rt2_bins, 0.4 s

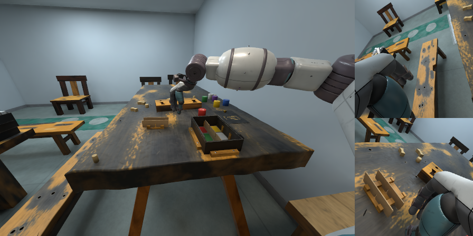R 754 -395 1102, 4 1 -100, 100 -7 4, 23, tips 21 36 153, 29 79 154, 6 79 154. L 649 251 1286, 0 0 -100, -100 0 0, 119, tips 21 14 152, 30 -130 154, 6 -130 154. Base. Head -34 24. Camera 239 -52 1326, 76 -51 -41, -56 -83 0

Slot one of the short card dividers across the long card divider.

0 163 147 128 128 129 70 206 128 128 128 128 128 128 128 128 128 128 128 128 128 128 128 0 128 128 128 128 128 128 128 128 128 128 128 128 128 128
